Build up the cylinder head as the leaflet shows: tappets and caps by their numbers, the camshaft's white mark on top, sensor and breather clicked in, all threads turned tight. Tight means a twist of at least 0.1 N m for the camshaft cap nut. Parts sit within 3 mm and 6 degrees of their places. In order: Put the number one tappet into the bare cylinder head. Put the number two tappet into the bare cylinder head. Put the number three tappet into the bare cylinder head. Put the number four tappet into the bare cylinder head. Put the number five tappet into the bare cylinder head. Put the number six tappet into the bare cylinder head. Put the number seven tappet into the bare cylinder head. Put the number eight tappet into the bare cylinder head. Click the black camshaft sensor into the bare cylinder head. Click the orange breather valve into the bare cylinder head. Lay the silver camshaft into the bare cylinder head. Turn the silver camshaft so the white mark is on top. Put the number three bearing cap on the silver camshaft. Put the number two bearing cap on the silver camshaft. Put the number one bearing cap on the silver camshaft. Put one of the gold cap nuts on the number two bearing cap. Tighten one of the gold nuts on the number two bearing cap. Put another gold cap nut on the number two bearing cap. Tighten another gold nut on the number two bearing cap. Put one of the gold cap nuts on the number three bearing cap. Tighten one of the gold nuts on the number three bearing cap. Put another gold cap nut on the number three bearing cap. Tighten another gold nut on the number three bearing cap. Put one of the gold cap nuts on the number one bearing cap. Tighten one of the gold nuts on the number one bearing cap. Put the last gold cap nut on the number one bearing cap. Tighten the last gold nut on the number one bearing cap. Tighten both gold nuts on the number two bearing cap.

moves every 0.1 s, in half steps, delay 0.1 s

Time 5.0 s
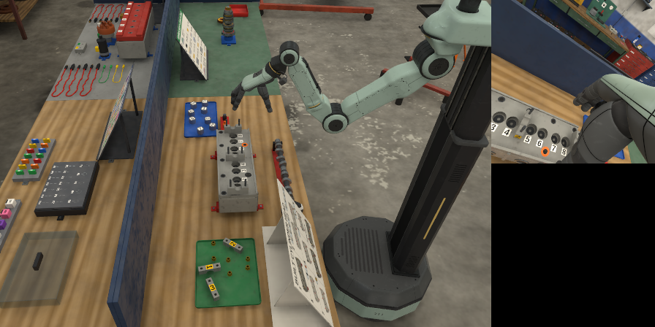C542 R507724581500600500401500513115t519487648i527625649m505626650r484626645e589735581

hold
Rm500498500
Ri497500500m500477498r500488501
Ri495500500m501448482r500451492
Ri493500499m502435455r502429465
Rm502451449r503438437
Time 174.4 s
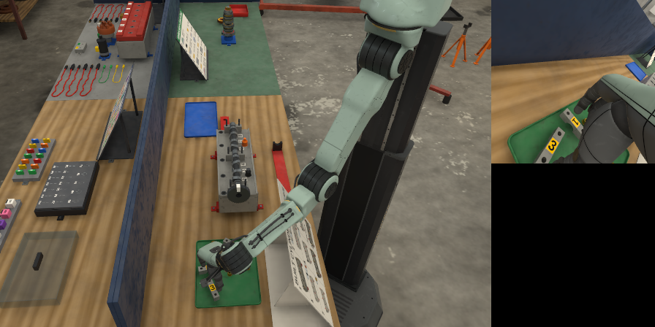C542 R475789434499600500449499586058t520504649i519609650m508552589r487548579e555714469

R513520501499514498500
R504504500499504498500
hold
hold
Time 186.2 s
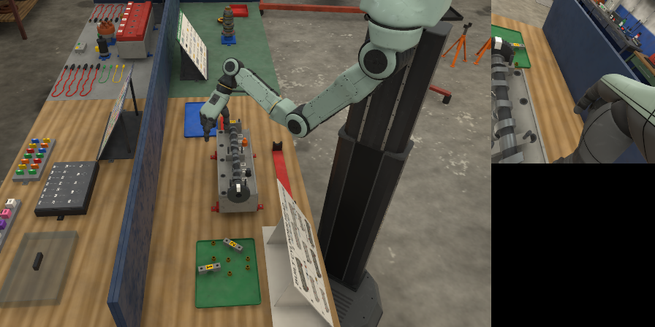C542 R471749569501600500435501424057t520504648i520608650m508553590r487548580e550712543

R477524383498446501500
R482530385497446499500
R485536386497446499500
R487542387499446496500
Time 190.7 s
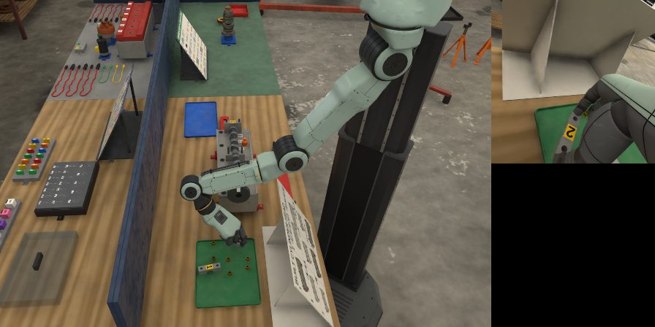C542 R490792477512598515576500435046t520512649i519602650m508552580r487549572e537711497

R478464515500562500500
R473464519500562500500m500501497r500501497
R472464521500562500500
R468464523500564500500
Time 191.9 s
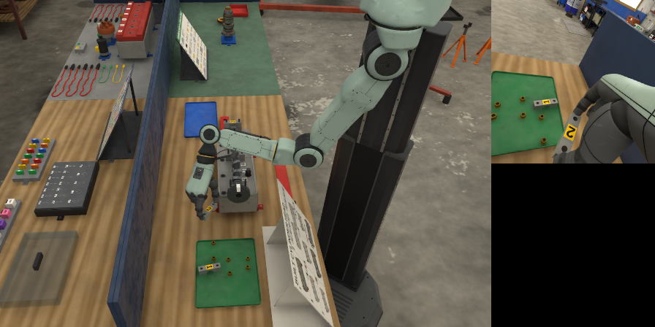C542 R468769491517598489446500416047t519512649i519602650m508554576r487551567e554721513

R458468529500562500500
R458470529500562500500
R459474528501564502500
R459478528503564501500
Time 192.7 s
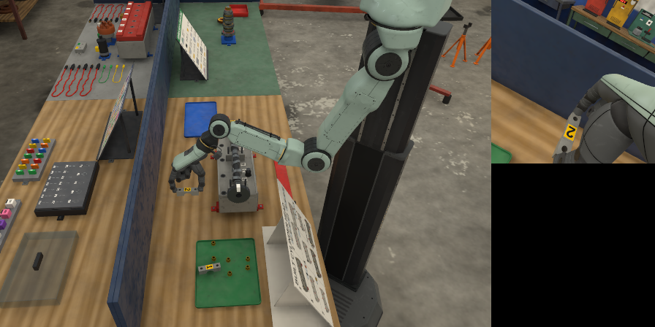C542 R448758504501598480400501497047t519512649i519602650m508554576r487551567e561724511

R464508522503564501500
R467518521502564499500
R469530520502562499500
R472546517503560501500
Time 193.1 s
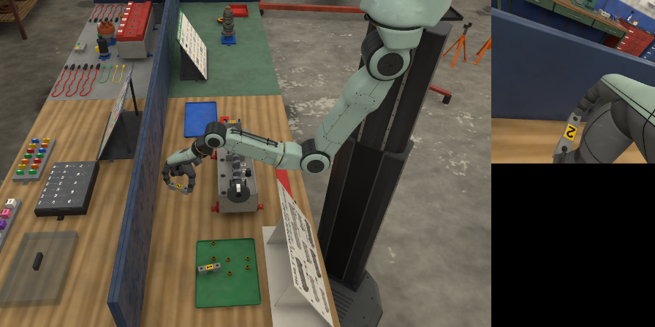C542 R440761509492598482410501544047t519512649i519602650m508554576r487551567e559723508

R475558514503558501500
R482574509502552499500
R489584504502546499500
R494592502502540499500
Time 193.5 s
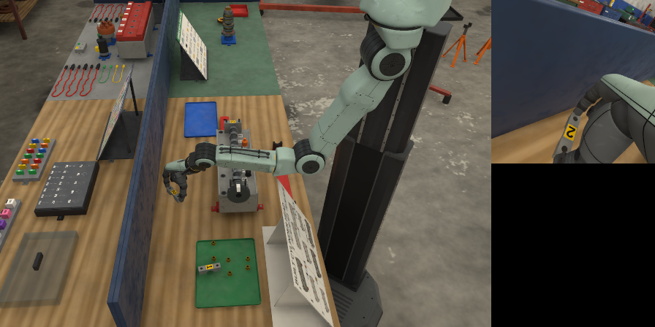C542 R435774512485598487436501577047t519512649i519602650m508554576r487551567e553721505

R498588501502532499500
R502582499502526499500
R501574497502522499500
R501560497502516499500
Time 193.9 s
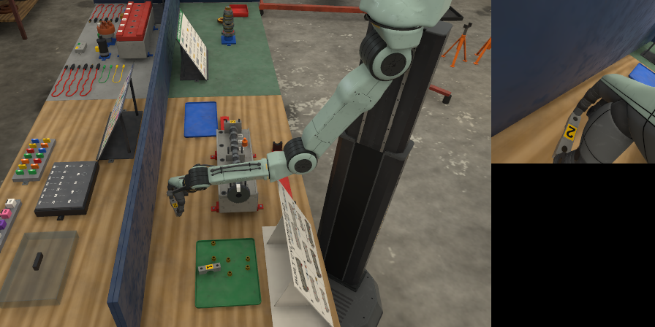C542 R434793513482598491456500590047t519512649i519602650m508554576r487551567e546717502

R502544499502510499500
R502532499
R502522499
hold
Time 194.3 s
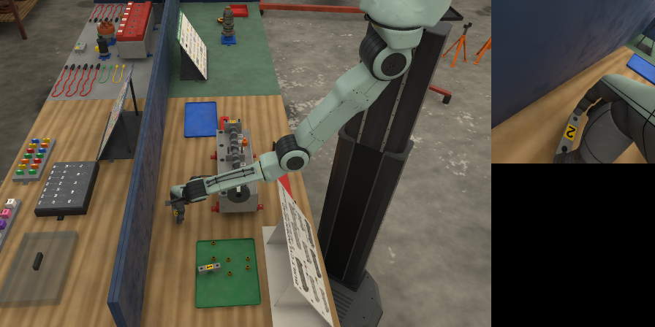C542 R434803513482598493462500592047t519512649i519602650m508554576r487551567e538712500

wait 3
R500500500
Rt501534494i504465495
Rt500515499i502485500
Rt500499500i500501500
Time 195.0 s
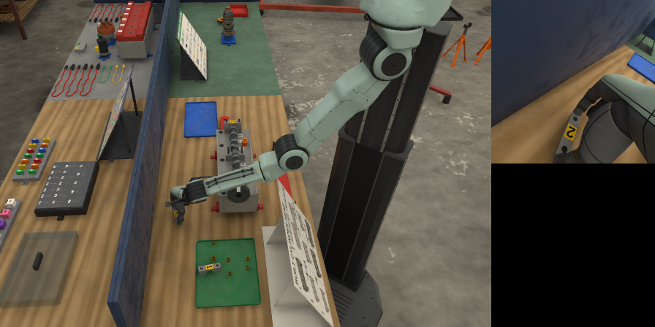C542 R434803513482598493462500592047t519512649i519602650m508554576r487551567e538712500

hold
Rt501499500
Ri499500500
Rt500499500i500501500
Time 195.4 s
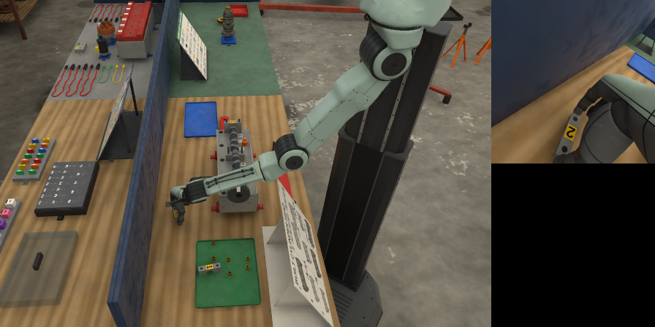C542 R434803513482598493462500592051t519510649i519604650m508554576r487551567e538712500

Rt500494500i500505500m500499503r500499502
Rt500490500i501509500m500498508r500499506
Rt500493500i501506500m500498509r500497508
Rt500498500i501501500m500499509r500498508
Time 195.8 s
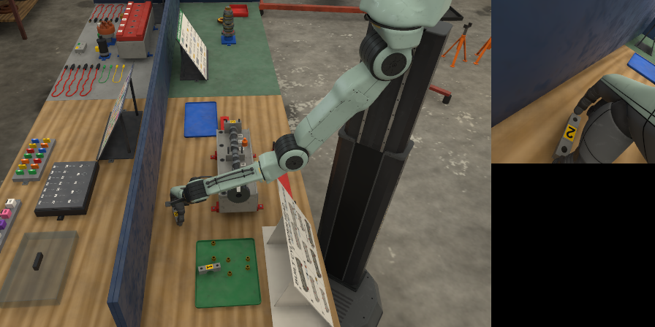C542 R434803513482598493462500592058t519504649i519609650m508553579r487550570e538712500

Rt500502500i500497500m500500506r500499506
Ri500497500m500501504r500500504
hold
Rm500500501
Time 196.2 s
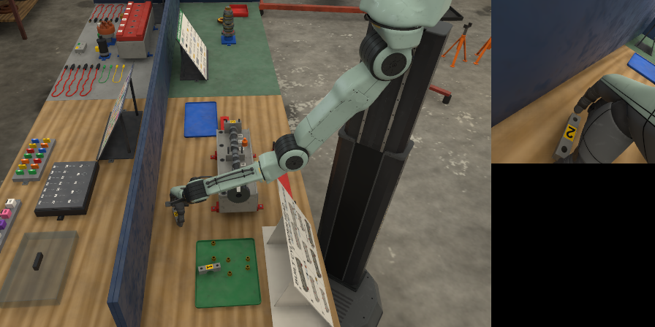C542 R434803513482598493462500592059t519503649i519610650m508552588r487549578e538712500

Ri500499500m500500501r500500501
R500484500500498500500t500504500i500495500
R500464500500496500500t500507500i500492500
R499466503501480497500t500510500i500489500
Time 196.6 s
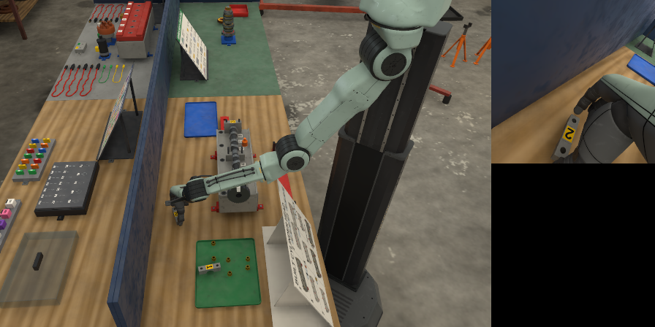C542 R434801513482598493461500592056t519505649i519606650m508553589r487549580e539713500

R498478505502460495500t500511500i500489500
R497488508502450495500t500511500i500489500
R495490508503448497500t500510500i500489500
R493492511503448497500t500509500i500489500
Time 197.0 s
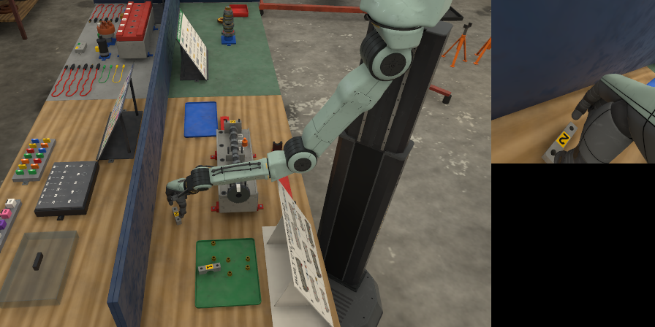C542 R434796514488599490435500576036t519517649i519593650m508553589r487549580e546717503

R495494510505450496500t500509500i501490500
R495494510506450498500t500510500i500495500
R495496510504452499500t500501500i500497500
R495498510504454499500t500499500i499500500
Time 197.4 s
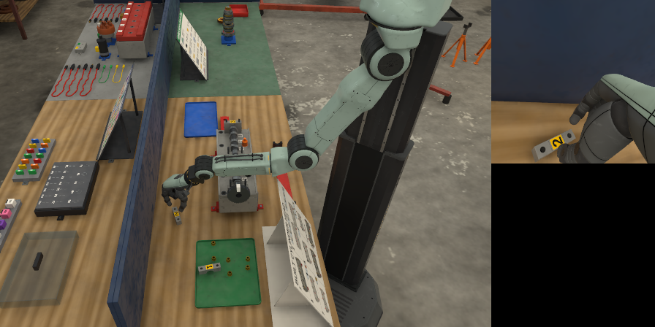C542 R433795516495599491411500546020t519528649i520583650m508553589r487549580e548719508

R493498511506454498500t500501500i500498500
R496498512506454498500t501506499i501495499
R496496512504454500500t502520495i503481495m500500497r500500497
R495496510504454500500t500502500i500499500m500500501r500499500
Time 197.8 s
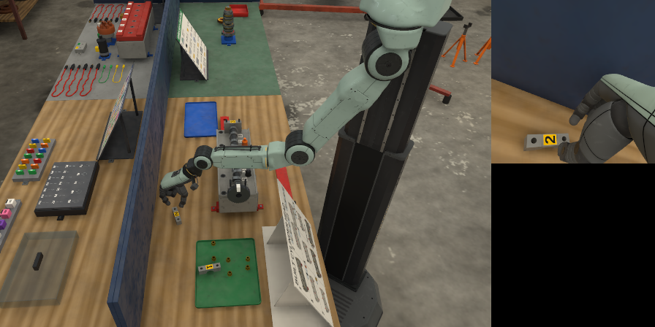C542 R432795518499600494401500513017t520530648i520580650m508553589r487549580e547717512

R496498512506454500500t500505499i500496499m500500499r500500499
R494498513506454500500t499492503i498511503m500500502r500500502
R496500512504456500500i499506501
R495498510503464501500r500500501
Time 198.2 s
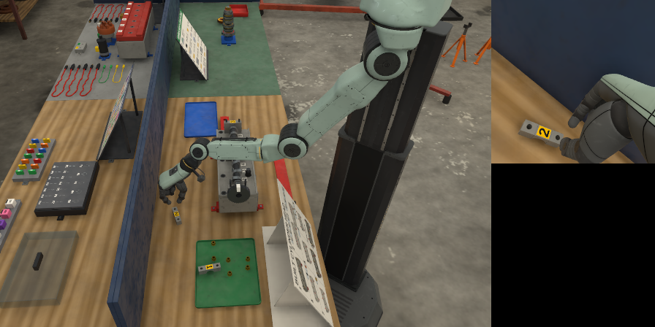C542 R431794521500600498402500478011t520535648i521577649m508553589r487548579e541714517

R498500507503476501500t500498500
R500500504503488501500
hold
hold
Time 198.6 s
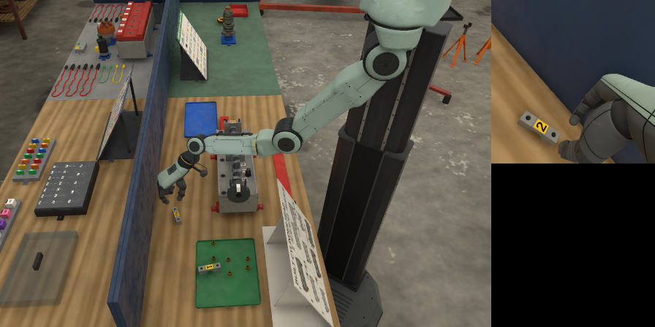C542 R430794523499600500407500463016t519531649i520581650m508553590r487548580e537710520

hold
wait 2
R502500499
R502502499
hold
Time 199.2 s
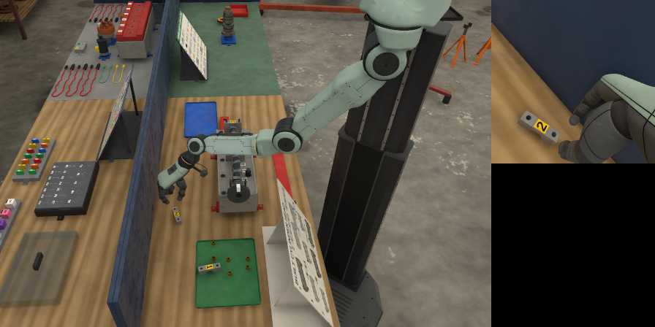C542 R431794523500600500407500463016t519531649i520581650m508553590r487548580e537711520

hold
R502510493
R501522487
R503534486
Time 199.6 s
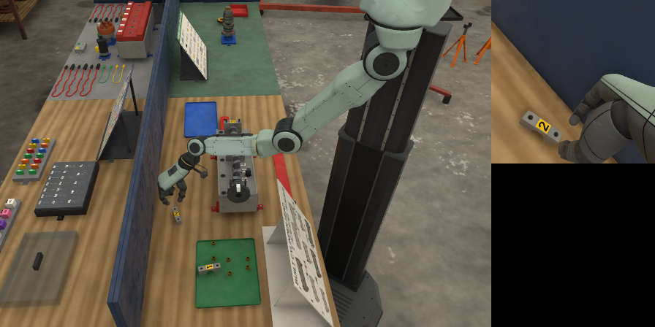C542 R431796522500600500407500463016t519531649i520581650m508553590r487548580e537710520

R502536489
R502534493
R499524498
R500514500
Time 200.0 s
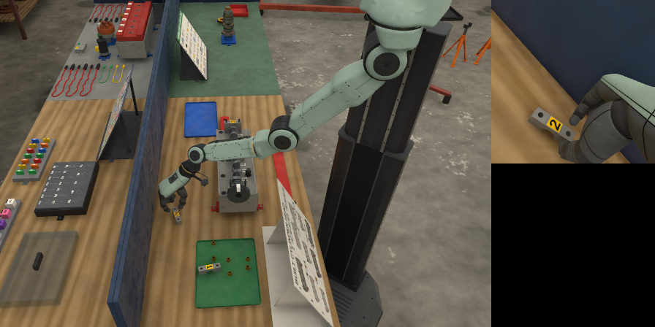C542 R431804519500600500407500463016t519531649i520581650m508553590r487548580e533708520

hold
hold
hold
R500500500500498500500t500503500i500499500
Rt500506500i500496500
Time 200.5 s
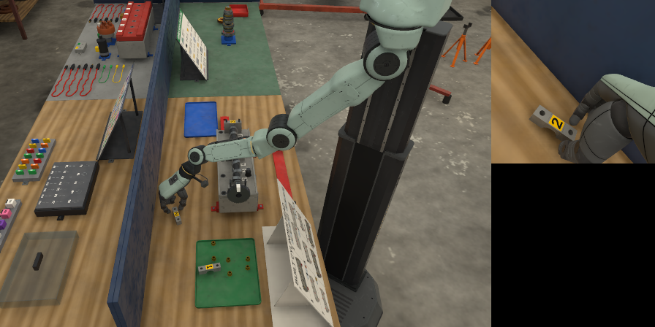C542 R431805519500600500407500463016t519531649i520581650m508553590r487548580e532707520

hold
R503500501500502500500t500505500i500496500
R502500499500500500500t500505500i501496500
Ri501496500
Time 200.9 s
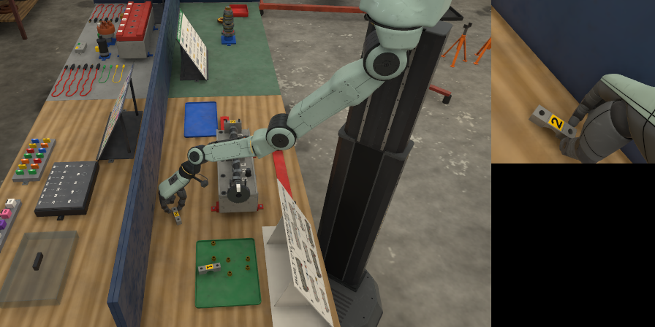C542 R431805520500600500407500463009t520537649i521577650m508553590r487548580e532707520

R498498501500500500500t500505500i501496500
R500498500t500507498i500494498m500500499r500500499
R500484500500502500500t502520493i503481493m500500496r500500497
R502468499t504532486i506468486r500500496
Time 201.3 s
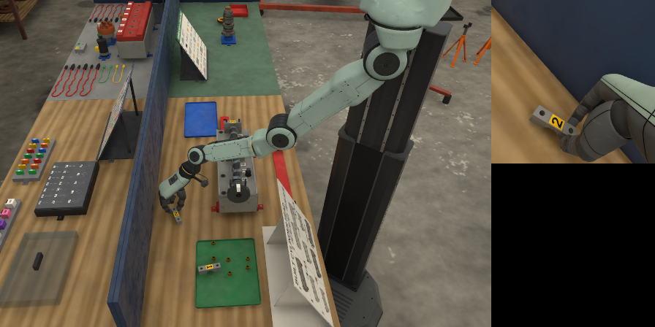C542 R431804520500600500407500463005t519540649i521575650m508553590r487548580e532707520

R502458499500502500500t505535484i507466484m500500496
R502454499500506500500t505535484i507465484m500500496r500500496
R503444503500516500500m500500496
R507438506499524498500m500500496r500500497
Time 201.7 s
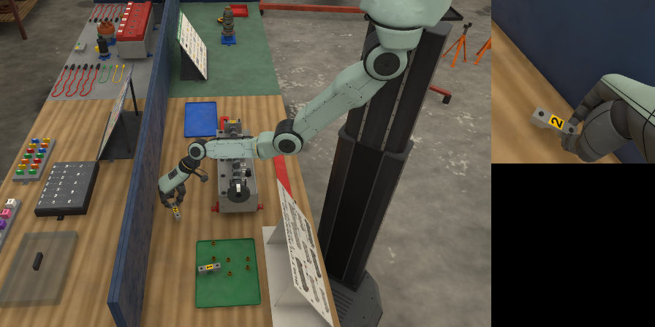C542 R431796520499600500406500466002t520542648i521574650m508553585r487548576e538712518

R511434507499530498500m500500496r500501497
R517432511500536500500
R525430516500540500500m500500496r500501497
R535428525500544500500
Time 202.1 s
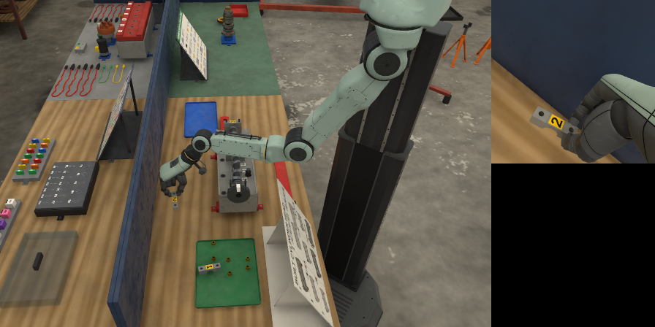C542 R433782521500600500401500488002t520542648i521574650m508553580r487549572e548718515

R547426534499548498500m500501497r500501497
R559430542499552498500
R570436548501554497500
R578446554501552497500m500500499r500502499
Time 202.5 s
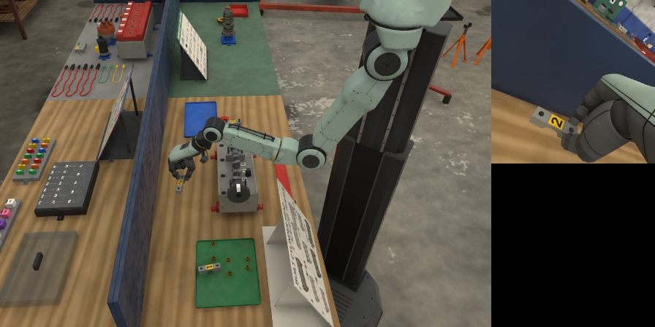C542 R443766529499600499403499524003t520542648i521574650m508554577r487550568e559723513

R584452558501552497500
R588458563501552497500
R591462566501552497500
R591466566501552497500
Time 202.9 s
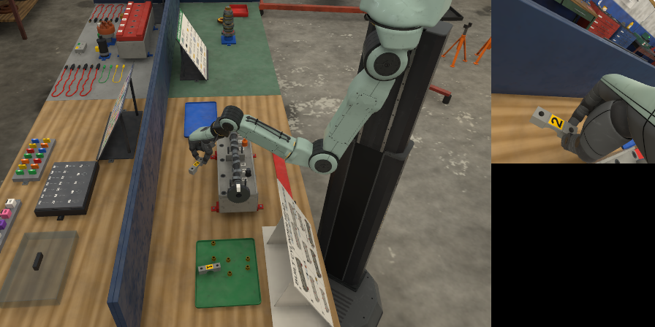C542 R462754541499600500420499560003t520542648i521574650m508554576r487552567e569726512

R592468568500552496500
R591474566499552496500
R588480563501552497500
R581492557501554497500
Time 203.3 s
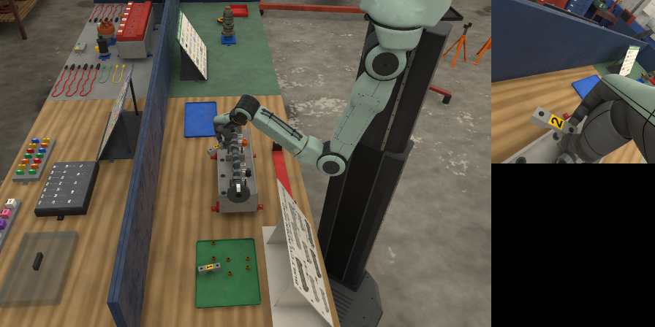C542 R482747556498600499450500586003t520542648i521574650m508554576r487552567e576728512

R570506550501552497500
R551522538500544496500
R527536520500528496500
R509534507501514497500
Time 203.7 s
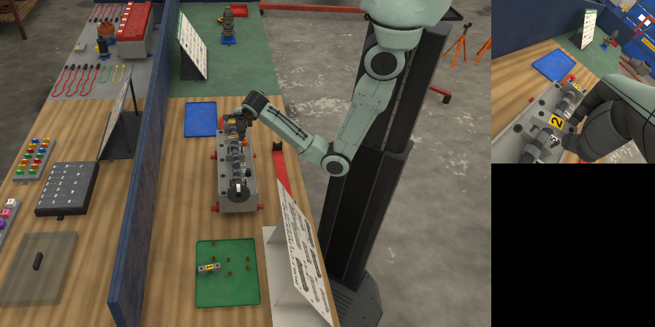C542 R497747567499600500486500599003t520542648i521574650m508554576r487552567e580728512

R501518502
hold
hold
hold
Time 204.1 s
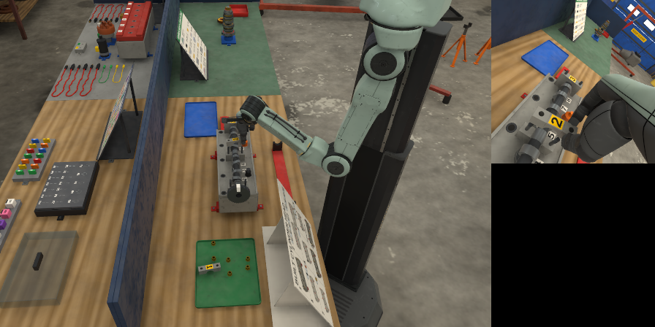C542 R498752568500600501492499600003t520542648i521574650m508554576r487552567e581729512

R501504497500504504500
R500510496499506509500
R502512493500506511500
R502512493501506513500
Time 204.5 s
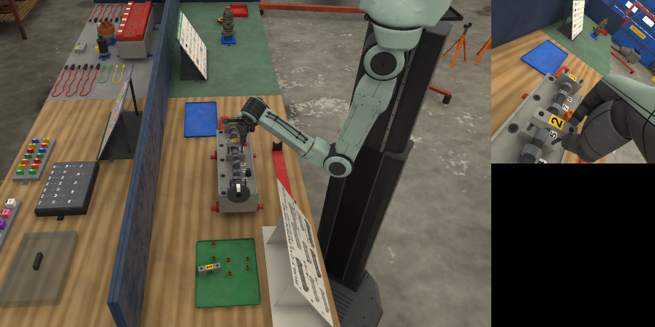C542 R498753567496600500495500600003t520542648i521574650m508554576r487552567e582729511

R500516496501504508500
R499516498501502504500
R499516498
R500516500501500502500
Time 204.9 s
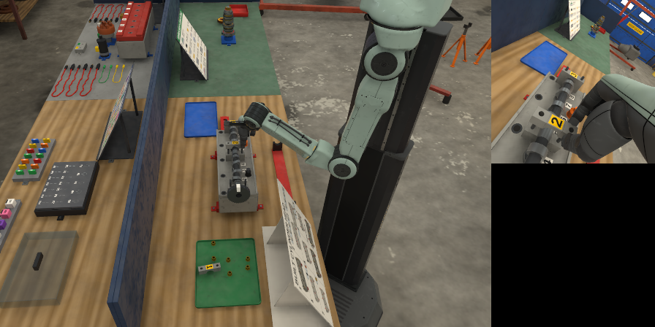C542 R498757566490600501497499600003t520542648i521574650m508554576r487552567e586729510

hold
R502502499
hold
hold
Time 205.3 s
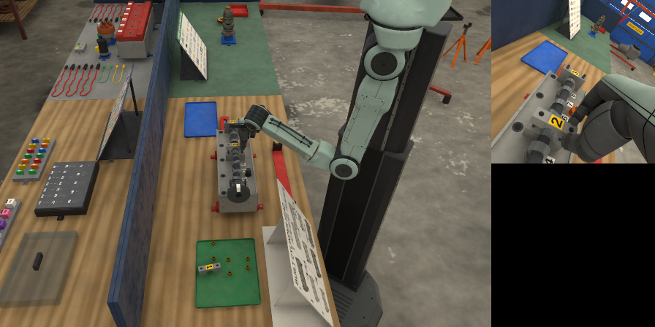C542 R498759566490599501497498600003t520542648i521574650m508554576r487552567e587729509

hold
hold
R500498500
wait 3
R500512500
R500524500
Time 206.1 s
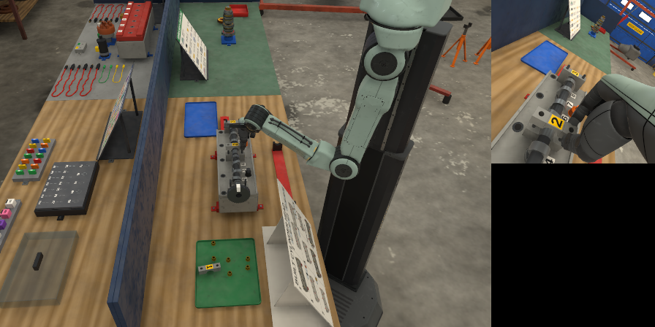C542 R498758566490599501497498600003t520542648i521574650m508554576r487552567e587729509

R500526500
R500522500
R500512500
hold
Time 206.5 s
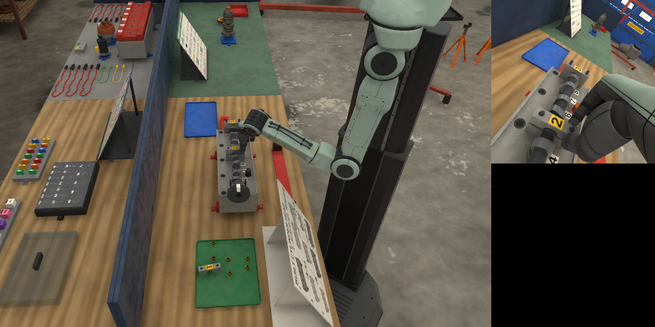C542 R498764566490599501497498600003t519542648i521574650m508554576r487552567e588729509

hold
R500500500t504526490i505472489
Rt501509497i501490497
Rt500499500i500501500
hold
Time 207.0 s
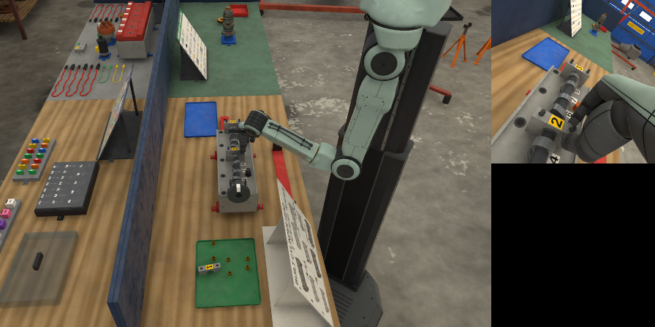C542 R498764566490599501497498600004t519541648i521575650m508554576r487552567e588729509

Ri500501500
Rt501500500
Rt501498500i500502500
Rt500496499i499503499
Ri499503499
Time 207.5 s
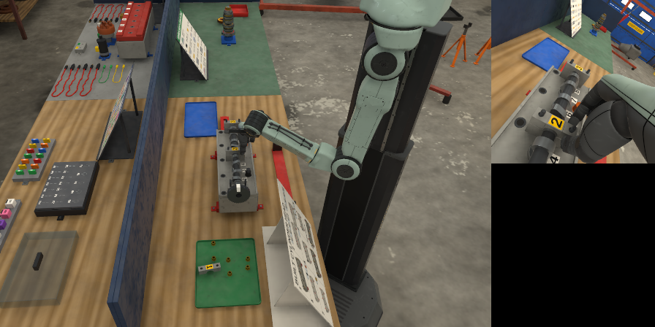C542 R498764566490599501497498600007t520539648i521577650m508554576r487552567e588729509

Rt500496500i500502500m500499504r500498503
Rt500497501i500500501m500499507r500497507
Ri500499501m500500507r500497508
Rm500497506r500498508
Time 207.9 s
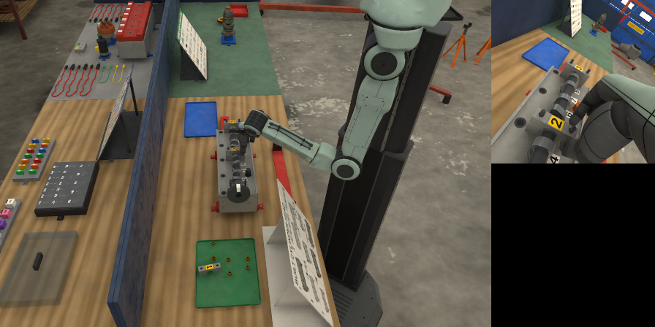C542 R498764566490599501497498600013t519535648i520580650m508553579r487550570e588729509

Rm500498505r500499506
Rm500499505
R502496499t500498500i500501500m500500503
R502478499t500497500i500502500m500501502
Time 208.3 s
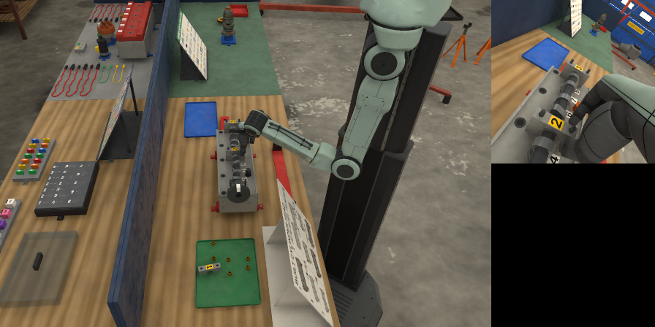C542 R498764566490599501497498600012t519534649i520579650m508551586r487548579e588729509

R499454498m499501502
R494422496499498498500
R487402488499498496500
R462420461500496494500m500501501
